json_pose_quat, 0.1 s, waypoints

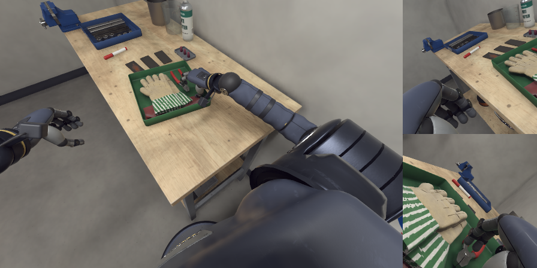R 582 -348 41, 47 -2 -88, 86 23 45, 55, tips 15 12 124, 24 82 125, 6 82 126, -10 40 66, -22 39 60. L 510 60 159, 14 -36 -92, -94 25 -24, 36, tips 15 -21 124, 21 -73 126, 4 -73 125, -13 -73 122, -28 -75 109. Camera 107 -44 527, 45 -34 -82, -61 -80 0
{"right": {"position": [0.582, -0.348, 0.041], "rotation": [0.196, 0.604, 0.759, 0.144], "gripper": 0.055, "thumb": [0.015, 0.012, 0.124], "index": [0.024, 0.082, 0.125], "middle": [0.006, 0.082, 0.126], "ring": [-0.010, 0.040, 0.066], "little": [-0.022, 0.039, 0.060]}, "left": {"position": [0.510, 0.060, 0.159], "rotation": [0.049, 0.580, -0.791, 0.189], "gripper": 0.036, "thumb": [0.015, -0.021, 0.124], "index": [0.021, -0.073, 0.126], "middle": [0.004, -0.073, 0.125], "ring": [-0.013, -0.073, 0.122], "little": [-0.028, -0.075, 0.109]}}

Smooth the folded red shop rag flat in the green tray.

{"right": {"position": [0.582, -0.348, 0.033], "rotation": [0.195, 0.604, 0.760, 0.143], "little": [-0.021, 0.039, 0.060]}, "left": {"position": [0.510, 0.061, 0.158], "rotation": [0.048, 0.582, -0.790, 0.188], "gripper": 0.037, "index": [0.022, -0.073, 0.126]}}
